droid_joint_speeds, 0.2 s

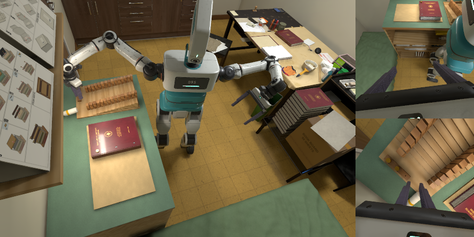R joints 65 133 -89 83 110 -75 -13, 37 -725 93, 1 0 -100, 64 77 0, 30. L joints 55 106 -35 123 -41 80 -44, 307 293 258, 13 -58 -80, -93 -35 10, 128. Torso joints 375. Base. Camera 986 -248 1151, -58 14 -80, 8 99 12

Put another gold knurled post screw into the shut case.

[0.26, 0.07, -0.35, -0.54, 0.02, -0.02, -0.88, 0.76, 0.00, 0.00, 0.00, 0.00, 0.00, 0.00, 0.00, 0.00, 0.000, 0.000, 0.000, 0.00]
